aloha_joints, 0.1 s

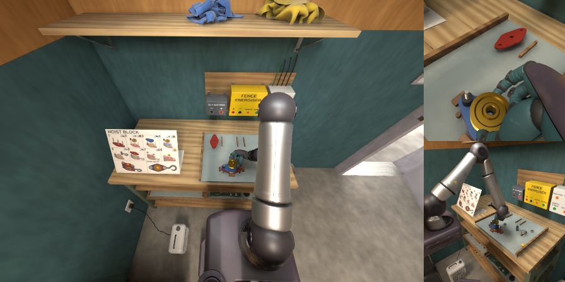R joints 3 53 -15 112 -85 -52 68, 468 37 99, -23 41 -88, 91 41 -5, 33, tips 15 14 124, 15 80 125, 7 45 62, -10 43 56, -22 41 51. Torso joints 825. Base. Camera 19 156 865, 63 2 -78, 3 -100 0
[0.058, 0.927, -0.268, 1.961, -1.488, -0.902, 1.180, 0.34, 0.015, 0.014, 0.124, 0.015, 0.080, 0.125, 0.007, 0.045, 0.062, -0.010, 0.043, 0.056, -0.022, 0.041, 0.051, 0.825, 0.000, 0.000, 0.000]

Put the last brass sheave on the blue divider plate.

[0.063, 0.945, -0.264, 1.953, -1.477, -0.902, 1.166, 0.18, 0.017, 0.038, 0.119, 0.017, 0.056, 0.120, 0.007, 0.045, 0.062, -0.010, 0.044, 0.055, -0.021, 0.041, 0.052, 0.825, 0.000, 0.000, 0.000]
